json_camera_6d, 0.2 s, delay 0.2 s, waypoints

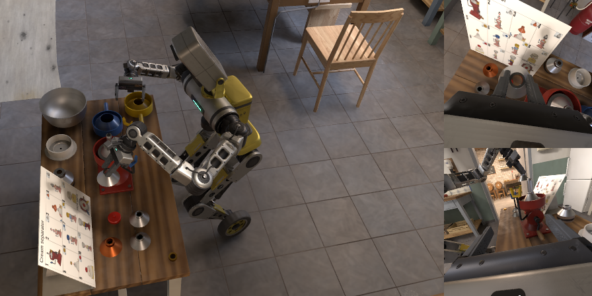R -434 -236 2029, 9 81 -59, -98 -2 -18, 110. L -433 82 1621, -61 69 39, -44 -71 56, 33. Base. Camera 1643, 9 -65 -76
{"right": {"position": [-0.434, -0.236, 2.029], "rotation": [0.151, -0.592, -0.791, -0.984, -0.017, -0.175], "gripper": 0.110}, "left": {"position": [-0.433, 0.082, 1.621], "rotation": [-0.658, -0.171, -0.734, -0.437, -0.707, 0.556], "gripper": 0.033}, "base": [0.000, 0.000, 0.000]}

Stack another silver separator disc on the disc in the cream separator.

{"right": {"position": [-0.434, -0.235, 2.028], "rotation": [0.151, -0.592, -0.791, -0.985, -0.019, -0.174], "gripper": 0.110}, "left": {"position": [-0.461, -0.013, 1.657], "rotation": [-0.720, -0.315, -0.618, -0.207, -0.752, 0.625], "gripper": 0.025}, "base": [0.000, 0.000, 0.000]}
